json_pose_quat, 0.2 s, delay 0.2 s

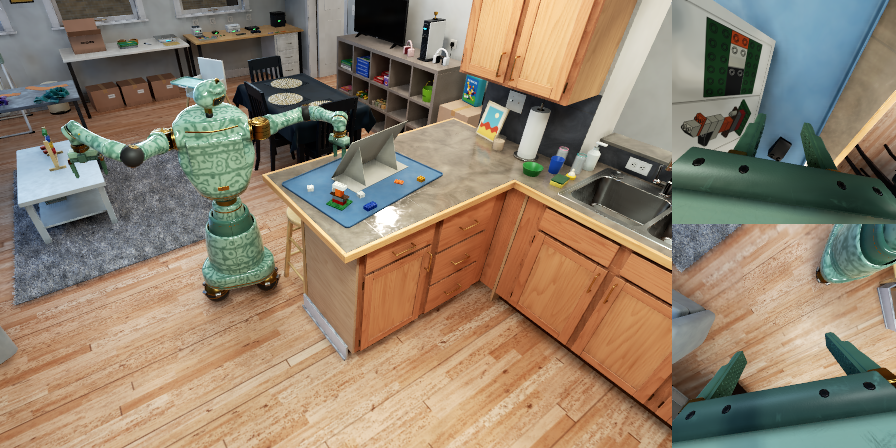R 207 -567 181, 0 0 -100, 0 100 0, 110. L 210 641 91, 0 0 -100, -87 -48 0, 50. Base. Camera 2072 34 1098, -76 24 -60, 30 95 0
{"right": {"position": [0.207, -0.567, 0.181], "rotation": [0.000, 0.000, -1.000, 0.000], "gripper": 0.110}, "left": {"position": [0.210, 0.641, 0.091], "rotation": [0.000, 0.862, -0.508, 0.003], "gripper": 0.050}, "base": [0.000, 0.000, 0.000]}

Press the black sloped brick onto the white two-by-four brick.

{"left": {"position": [0.158, 0.715, 0.065], "rotation": [-0.001, 0.738, -0.675, 0.002]}}
